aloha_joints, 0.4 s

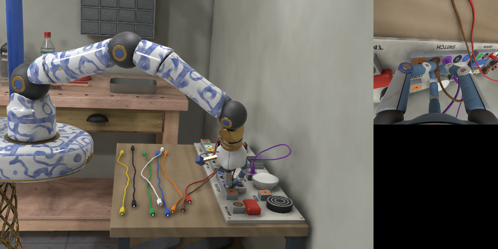R joints 15 63 5 59 23 64 -108, 665 -18 49, 3 43 -90, 9 90 43, 6, tips 0 -7 140, 2 13 142, -13 1 145. Torso joints 529. Base. Camera 665 -1264 562, -10 96 -27, 99 12 6
[0.254, 1.091, 0.094, 1.030, 0.403, 1.118, -1.877, 0.04, 0.000, -0.007, 0.140, 0.002, 0.013, 0.142, -0.013, 0.001, 0.145, 0.529, 0.000, 0.000, 0.000]

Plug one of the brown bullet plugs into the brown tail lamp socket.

[0.251, 1.075, 0.096, 1.038, 0.402, 1.126, -1.867, 0.00, 0.000, -0.008, 0.140, 0.003, 0.013, 0.142, -0.013, 0.002, 0.145, 0.530, 0.000, 0.000, 0.000]
